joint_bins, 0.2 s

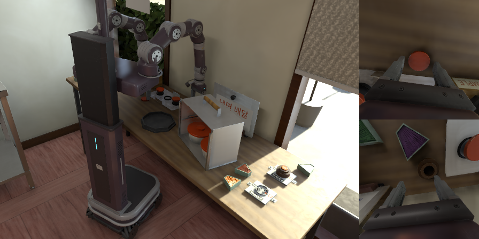R joints 20 55 23 90 2 11 -2, 419 -320 82, 0 1 -100, 34 94 1, 75. L joints -23 49 50 78 3 3 -3, 357 60 30, 0 0 -100, 39 92 0, 74. Torso joints 831. Base. Camera -1084 -973 946, 75 39 -53, 48 -87 5

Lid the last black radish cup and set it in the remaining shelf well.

128 128 128 128 128 128 128 204 127 136 126 124 115 127 141 198 128 128 128 128
